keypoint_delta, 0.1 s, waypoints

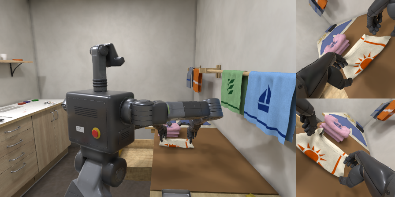R 296 524 1210, 1 99 13, 9 -13 99, 44, tips 15 18 125, 21 76 125, 4 76 126, -13 77 122, -28 79 109. L 105 526 1247, 5 99 11, -43 12 -89, 44, tips 15 -17 124, 21 -76 126, 4 -76 125, -13 -77 122, -28 -78 109. Base. Camera 1390, 0 18 98, 100 1 0

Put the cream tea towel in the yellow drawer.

R501528515501496486501506478t500500500i500500500m500501500r500500500l500501500 L506527513492497481495505490t500500500i500500500m500500500r500500500l501499500 B500500500
